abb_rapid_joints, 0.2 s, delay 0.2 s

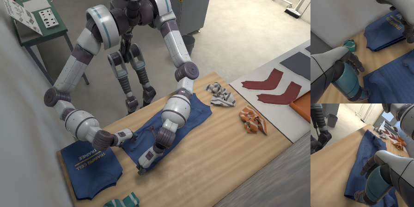R joints 35 55 -13 102 93 -88 -72, 557 -381 865, 1 0 -100, -3 100 0, 52, tips 22 22 153, 30 94 154, 6 94 154. L joints 85 -6 -73 56 73 -57 -27, 746 -350 865, 0 0 -100, -18 98 0, 53, tips 22 -21 154, 30 -94 155, 6 -94 154. Torso joints 491. Base. Camera 1043 -495 1971, -46 32 -83, 57 82 0
T_ROB_R: MoveAbsJ [34.7,55.3,-12.8,102.2,92.8,-87.9,-72.2], vmax, fine, tool0;
T_ROB_R: g_MoveTo 51.6;
T_ROB_R: Set_thumb [21.6,22.0,153.0];
T_ROB_R: Set_index [29.6,94.2,154.5];
T_ROB_R: Set_middle [6.0,93.9,154.2];
T_ROB_L: MoveAbsJ [85.4,-6.3,-72.5,55.7,72.7,-56.8,-26.5], vmax, fine, tool0;
T_ROB_L: g_MoveTo 52.7;
T_ROB_L: Set_thumb [21.7,-21.1,153.5];
T_ROB_L: Set_index [29.7,-94.2,154.7];
T_ROB_L: Set_middle [5.9,-94.1,154.1];
Set_torso [491.1];
Set_base [0.0,0.0,0.0];

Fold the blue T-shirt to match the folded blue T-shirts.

T_ROB_R: MoveAbsJ [34.1,54.2,-13.7,101.4,91.4,-86.8,-73.3], vmax, fine, tool0;
T_ROB_R: g_MoveTo 51.7;
T_ROB_R: Set_thumb [21.8,21.8,153.0];
T_ROB_R: Set_index [30.4,94.1,154.5];
T_ROB_R: Set_middle [6.0,94.0,154.2];
T_ROB_L: MoveAbsJ [86.1,-5.4,-76.8,55.4,76.0,-53.5,-26.8], vmax, fine, tool0;
T_ROB_L: g_MoveTo 52.6;
T_ROB_L: Set_thumb [21.7,-21.3,153.5];
T_ROB_L: Set_index [29.7,-94.9,154.8];
T_ROB_L: Set_middle [5.9,-93.5,154.3];
Set_base [0.1,0.0,0.0];
